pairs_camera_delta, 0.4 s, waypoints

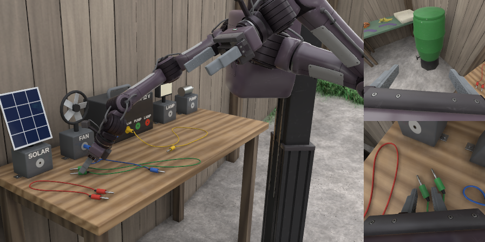R -357 171 1414, -59 76 29, 6 -31 95, 30. L 39 -112 799, -80 57 -19, -34 -17 93, 110. Base. Camera 635, 2 -95 -31

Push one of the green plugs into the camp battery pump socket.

R: position x=-3 y=+12 z=+5 rotation rx=-0.1 ry=+0.0 rz=+0.1 | L: position x=+1 y=+0 z=+0 rotation rx=-0.1 ry=+0.0 rz=+0.1 | base forward=+0 left=+0 turn_left=+0.0
